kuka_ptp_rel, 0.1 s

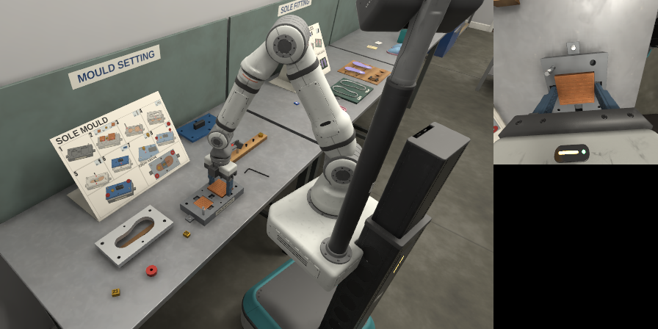R joints -35 28 131 0 22 -67, 378 224 42, -1 0 -100, -98 -21 1, 72. Torso joints 478. Base. Camera -323 750 885, 56 -52 -64, -64 -77 6

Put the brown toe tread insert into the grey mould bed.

PTP_REL {A1 0.04, A2 0.45, A3 -0.04, A4 0.03, A5 -0.40, A6 -0.07}
GRIP(61.8)
